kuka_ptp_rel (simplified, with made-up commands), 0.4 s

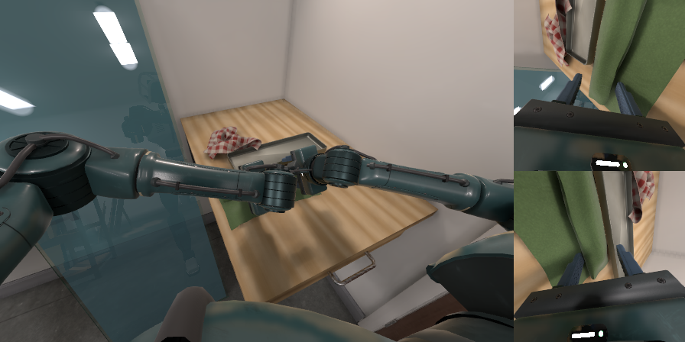R joints 47 64 -61 128 30 -64 -31, 494 -231 865, 74 10 -66, 65 10 75, 61. L joints 90 -7 -106 93 43 -93 24, 475 -96 865, 74 11 -66, -65 -9 -75, 62. Torso joints 315. Base. Head -16 42. Camera 110 -23 1250, 72 -20 -67, -27 -96 0

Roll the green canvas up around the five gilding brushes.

R: PTP_REL {A1 2.74, A2 1.98, A3 1.14, A4 2.94, A5 9.82, A6 -5.48, A7 -2.37}
R: GRIP(63.8)
L: PTP_REL {A1 -0.13, A2 0.79, A3 4.29, A4 2.68, A5 5.26, A6 -1.99, A7 -1.13}
L: GRIP(64.6)
